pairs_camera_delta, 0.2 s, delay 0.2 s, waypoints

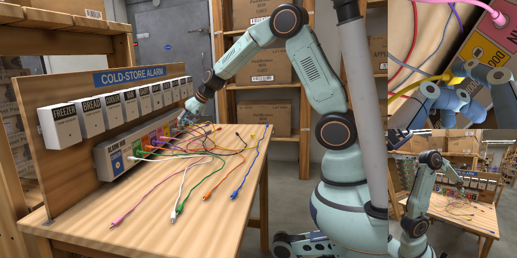R -51 -13 1140, -52 75 41, -78 -61 11, 19, tips 0 28 102, 12 0 143, -12 -1 142. Base. Camera 371, -8 -96 -26

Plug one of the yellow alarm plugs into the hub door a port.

position x=-2 y=+2 z=-2 rotation rx=-0.2 ry=-0.1 rz=+0.0 grip=+1 thumb thumb_x=+0 thumb_y=+0 thumb_z=+0 index index_x=-25 index_y=-2 index_z=-16 middle middle_x=+25 middle_y=-1 middle_z=-15 | base forward=+0 left=+0 turn_left=+0.0
